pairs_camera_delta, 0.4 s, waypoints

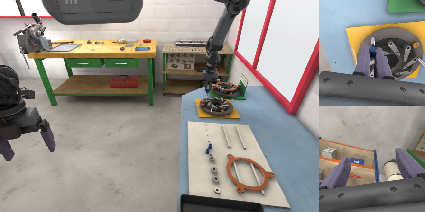R -359 124 487, 1 86 52, 95 -16 25, 94. L 322 -111 1157, 1 86 52, 95 16 -27, 15. Base. Camera 613, -1 -86 -52

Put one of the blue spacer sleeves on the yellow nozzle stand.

R: position x=+0 y=+0 z=+0 | L: position x=+3 y=-3 z=+5 rotation rx=+0.2 ry=-0.1 rz=-0.2 grip=-14 | base forward=+0 left=+0 turn_left=+0.0
